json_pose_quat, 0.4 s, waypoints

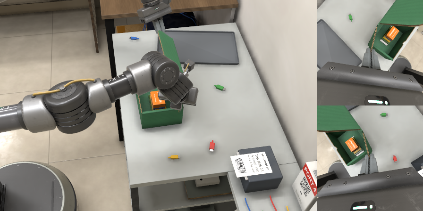R 747 -142 192, 21 47 -85, 92 -38 2, 2. L 739 161 194, 24 -46 -85, -90 -44 -2, 2. Base. Camera 544 -898 1120, 11 62 -78, 99 -16 1
{"right": {"position": [0.747, -0.142, 0.192], "rotation": [0.143, -0.800, -0.536, -0.230], "gripper": 0.002}, "left": {"position": [0.739, 0.161, 0.194], "rotation": [0.137, 0.814, -0.513, 0.235], "gripper": 0.002}, "base": [0.000, 0.000, 0.000]}

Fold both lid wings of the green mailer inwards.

{"right": {"position": [0.736, -0.136, 0.188], "rotation": [0.119, -0.856, -0.441, -0.242], "gripper": 0.000}, "left": {"position": [0.729, 0.151, 0.190], "rotation": [0.116, 0.866, -0.419, 0.247], "gripper": 0.000}, "base": [0.001, 0.000, 0.000]}
